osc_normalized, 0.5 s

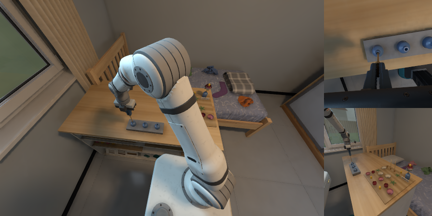R 364 442 170, 0 0 -100, -3 -100 0, 5. Base. Camera -3 163 757, 60 11 -79, 17 -98 0

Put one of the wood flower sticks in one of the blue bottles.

[0.002, 0.000, -0.092, 0.000, 0.000, 0.000, 1.00, 0.000, 0.000, 0.000]
